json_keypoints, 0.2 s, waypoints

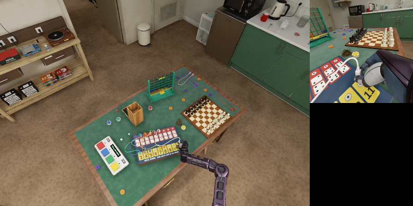R 648 -311 85, 70 18 -70, 24 -97 0, 1, tips 13 30 104, 13 51 105, 5 38 55, -8 35 49, -18 34 44. Base. Camera 205 140 1472, 52 -26 -81, -44 -90 0
{"arm": {"points": [564.7, -332.1, 168.9, 645.5, -300.6, 85.3, 650.7, -321.5, 85.2], "thumb": [13.4, 30.2, 104.4], "index": [13.1, 51.0, 105.3], "middle": [5.0, 37.6, 55.2], "ring": [-8.0, 34.9, 49.3], "little": [-18.0, 34.5, 44.1]}, "base": [0.0, 0.0, 0.000]}

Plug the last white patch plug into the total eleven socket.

{"arm": {"points": [563.8, -329.8, 167.0, 645.4, -301.5, 83.1, 650.3, -320.9, 83.6], "thumb": [14.5, 36.9, 102.2], "index": [13.4, 44.6, 104.1], "middle": [4.9, 37.6, 55.4], "ring": [-8.1, 35.0, 49.4], "little": [-17.4, 33.7, 43.7]}, "base": [-0.1, 0.1, 0.000]}
